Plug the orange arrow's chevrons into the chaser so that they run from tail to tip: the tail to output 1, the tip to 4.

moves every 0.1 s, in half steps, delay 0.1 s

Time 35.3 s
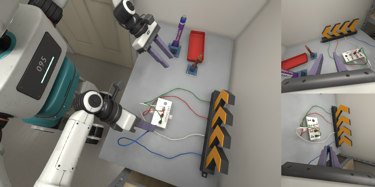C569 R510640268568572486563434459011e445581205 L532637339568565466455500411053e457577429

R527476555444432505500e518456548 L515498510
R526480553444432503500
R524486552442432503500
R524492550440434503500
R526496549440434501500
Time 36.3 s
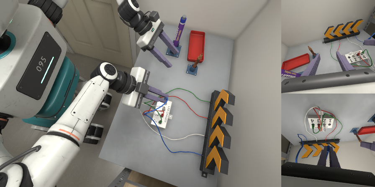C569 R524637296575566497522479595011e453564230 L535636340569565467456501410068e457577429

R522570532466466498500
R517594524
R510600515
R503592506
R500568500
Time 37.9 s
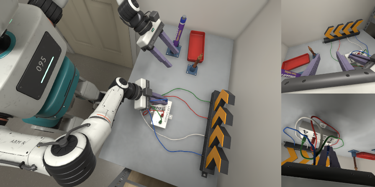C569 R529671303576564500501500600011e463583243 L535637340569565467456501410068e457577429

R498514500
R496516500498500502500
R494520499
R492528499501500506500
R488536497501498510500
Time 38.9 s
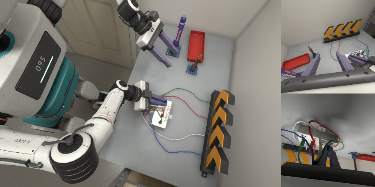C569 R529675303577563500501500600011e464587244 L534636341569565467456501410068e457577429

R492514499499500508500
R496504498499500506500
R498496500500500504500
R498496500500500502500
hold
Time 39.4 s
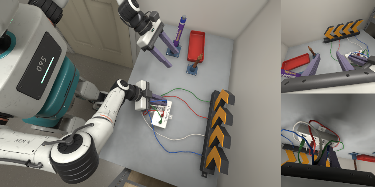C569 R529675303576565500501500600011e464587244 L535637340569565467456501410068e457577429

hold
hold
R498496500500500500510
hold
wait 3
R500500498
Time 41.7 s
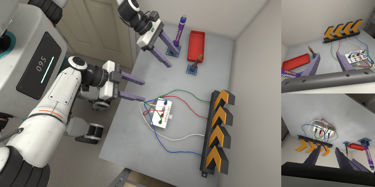C569 R501637303576565500500500600061e452559236 L535636340569565467456501410068e457577429

hold
hold
hold
hold
hold
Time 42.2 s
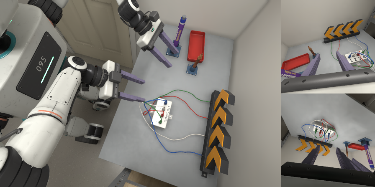C569 R501637303576565500500500600068e452559236 L535636340569565467456501410068e457577429

hold
hold
hold
hold
hold
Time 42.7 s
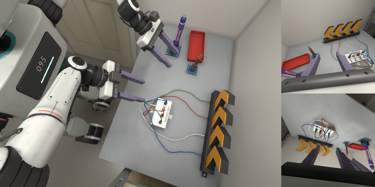C569 R501637303576565500500500600068e452559236 L535636340569565467456501410068e457577429

done
